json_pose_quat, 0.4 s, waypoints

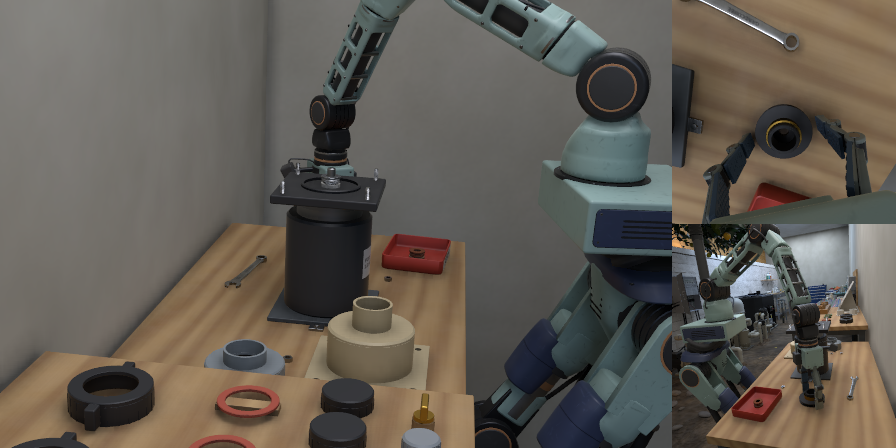R 454 -296 20, 0 0 -100, 39 -92 0, 104. Camera 507 1360 571, -4 -96 -28, -100 3 4
{"arm": {"position": [0.454, -0.296, 0.020], "rotation": [0.001, 0.980, 0.197, -0.001], "gripper": 0.104}}

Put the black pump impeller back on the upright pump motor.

{"arm": {"position": [0.454, -0.296, 0.019], "gripper": 0.063}}
